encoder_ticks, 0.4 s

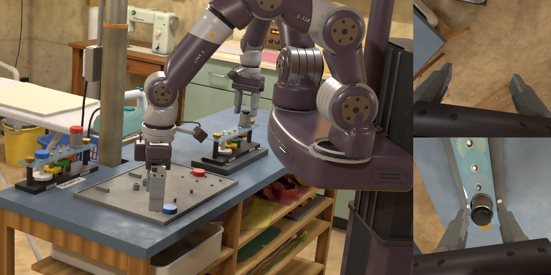R joints 85 36 27 78 0 39 42, 97 -636 153, 0 0 -100, 79 -61 -1, 48. L joints 1 16 42 86 0 36 -1, 444 192 180, 0 0 -100, 0 100 0, 94. Torso joints 821. Base. Camera 551 1513 712, -15 -95 -29, -99 13 8
3019,2454,2357,2936,2045,2496,2530,48,2058,2231,2524,3028,2048,2458,2038,94,821,0,0,2048

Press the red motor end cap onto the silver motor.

2975,2349,2369,3023,2045,2504,2447,44,2057,2231,2523,3028,2048,2458,2039,94,821,0,0,2048
